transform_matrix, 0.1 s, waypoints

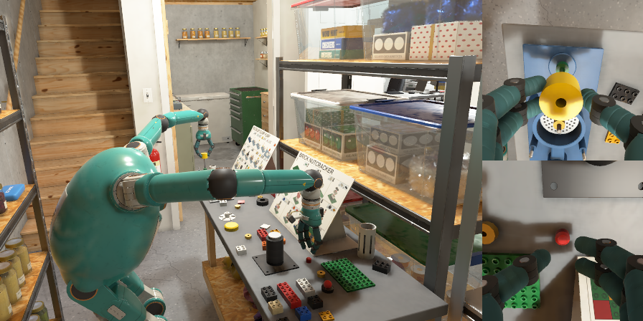R 605 -418 56, 0 1 -100, -9 100 1, 22, tips 0 -20 145, 12 19 146, -12 19 146. L 474 673 123, -1 0 -100, 100 1 -1, 30, tips 0 24 145, 12 -23 147, -12 -23 147. Base. Camera 80 -1427 683, 27 92 -27, 96 -29 -3
right matrix: -0.996 -0.092 0.001 0.605 -0.092 0.996 0.008 -0.418 -0.002 0.008 -1.000 0.056; gripper: 0.022; thumb: 0.000 -0.020 0.145; index: 0.012 0.019 0.146; middle: -0.012 0.019 0.146
left matrix: -0.006 1.000 -0.011 0.474 1.000 0.006 0.002 0.673 0.002 -0.011 -1.000 0.123; gripper: 0.030; thumb: 0.000 0.024 0.145; index: 0.012 -0.023 0.147; middle: -0.012 -0.023 0.147
base: 0.000 0.000 0.000

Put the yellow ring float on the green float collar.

right matrix: -0.996 -0.092 0.001 0.605 -0.092 0.996 0.008 -0.418 -0.002 0.008 -1.000 0.057; index: 0.012 0.020 0.147; middle: -0.012 0.020 0.147
left matrix: -0.001 1.000 0.002 0.474 1.000 0.001 0.007 0.673 0.007 0.002 -1.000 0.116; gripper: 0.015; thumb: 0.000 0.013 0.142; index: 0.012 -0.015 0.144; middle: -0.012 -0.015 0.144
base: 0.000 0.001 -0.001
